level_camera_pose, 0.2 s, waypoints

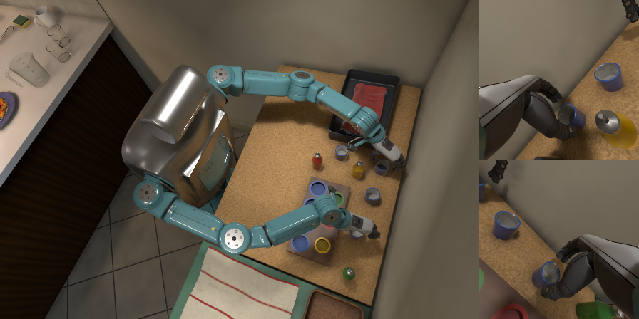R 175 1117 253, 2 100 -1, 95 -3 -30, 67, tips 15 6 124, 21 88 125, 4 88 125. L 303 1117 490, 2 100 -2, -83 3 56, 66, tips 15 -7 124, 21 -87 125, 5 -87 125. Base. Camera 1984, -19 88 44, 98 21 0
R544779313502600499595497470067t500500500i500500500m500500500 L576779372502600498417503556066t500500500i500500500m500500500 B500500500

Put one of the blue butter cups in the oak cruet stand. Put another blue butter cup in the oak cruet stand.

R544784313503600499595497470067t501499500 L576784372503600498417503556066t500501500
